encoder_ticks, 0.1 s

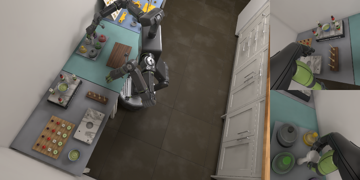R joints 87 52 -98 91 91 -43 -4, 553 -207 127, -1 0 -100, 74 67 -1, 27, tips 15 26 124, 24 68 125, 6 68 125, -11 43 56, -22 42 51. L joints 109 93 -57 133 -84 105 -131, 292 368 386, 0 -1 -100, -98 -19 0, 96, tips 15 12 123, 21 -106 124, 4 -106 125, -13 -107 122, -28 -104 102. Torso joints 431. Base. Camera 278 1006 1593, -11 -41 -91, -99 -2 12
3041,2636,930,3080,3082,1558,2004,27,15,26,124,24,68,125,6,68,125,-11,43,56,-22,42,51,3286,3108,1400,3559,1097,3240,559,96,15,12,123,21,-106,124,4,-106,125,-13,-107,122,-28,-104,102,431,0,0,2048

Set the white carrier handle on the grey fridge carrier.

3076,2638,874,3156,2857,1551,2389,12,17,55,114,22,51,119,6,54,120,-11,44,55,-22,42,51,3285,3109,1399,3560,1096,3238,559,96,15,12,123,21,-106,124,4,-106,125,-13,-107,122,-28,-104,102,432,0,0,2048
